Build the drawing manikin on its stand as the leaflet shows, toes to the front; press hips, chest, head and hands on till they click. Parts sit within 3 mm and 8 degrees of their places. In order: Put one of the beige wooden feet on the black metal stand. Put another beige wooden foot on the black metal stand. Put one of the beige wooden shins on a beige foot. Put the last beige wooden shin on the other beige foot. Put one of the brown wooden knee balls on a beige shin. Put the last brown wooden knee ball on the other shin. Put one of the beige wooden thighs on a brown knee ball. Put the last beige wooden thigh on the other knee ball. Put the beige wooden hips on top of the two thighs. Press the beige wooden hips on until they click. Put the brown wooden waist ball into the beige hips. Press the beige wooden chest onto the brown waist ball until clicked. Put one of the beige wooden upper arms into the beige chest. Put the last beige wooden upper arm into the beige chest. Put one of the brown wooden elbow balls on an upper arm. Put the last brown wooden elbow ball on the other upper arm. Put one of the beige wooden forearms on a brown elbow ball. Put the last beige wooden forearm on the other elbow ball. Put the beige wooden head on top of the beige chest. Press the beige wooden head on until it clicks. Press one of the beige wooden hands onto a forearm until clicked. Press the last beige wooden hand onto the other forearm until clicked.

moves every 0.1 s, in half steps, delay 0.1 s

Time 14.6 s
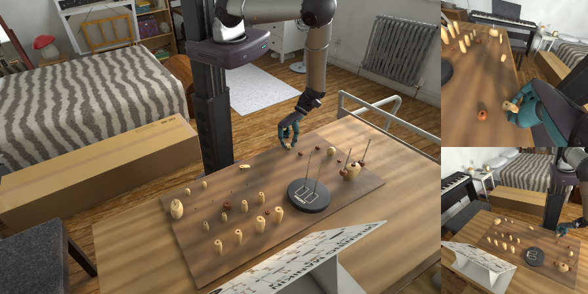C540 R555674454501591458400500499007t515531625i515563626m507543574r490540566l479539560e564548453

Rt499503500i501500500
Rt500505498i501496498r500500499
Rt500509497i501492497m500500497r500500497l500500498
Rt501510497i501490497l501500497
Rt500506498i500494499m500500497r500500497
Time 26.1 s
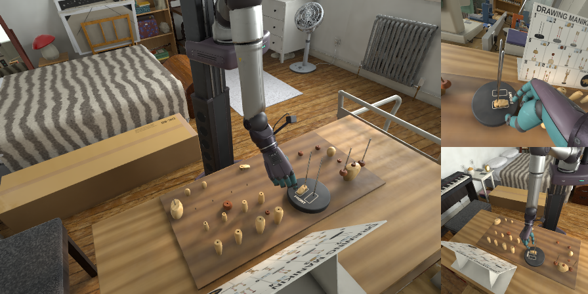C540 R543662393538592503506500400018t515524624i515570625m506543574r490540566l479539560e514529432

R477496531499566504500e608490527
R479498532499566504500
R482496532500566503500
R482496532500566503500
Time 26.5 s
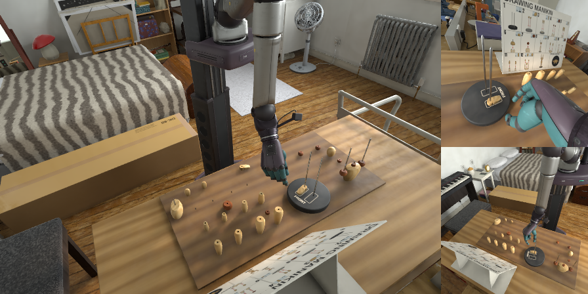C540 R539662397535593489469500405018t515524624i515570625m506543574r490540566l479539560e531528437

R482496532500566503500
R483498531500566503500
R483498531502566504500
R484498529503566503500
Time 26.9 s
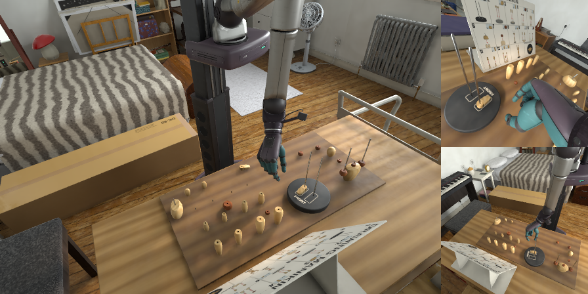C540 R536662402526594478436500423018t515524624i515570625m506543574r490540566l479539560e544527443

R484496529501566501500
R487498529501566501500
R487498529501566501500
R487498526501566501500
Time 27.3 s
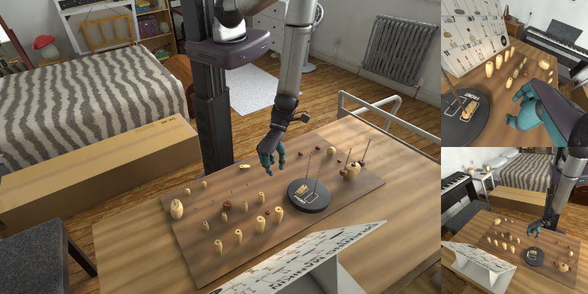C540 R533661406515594470412500452018t515524624i515570625m506543574r490540566l479539560e553527449

R486498528503566500500
R486498528503566500500
R484498529503566500500
R484498529503566500500
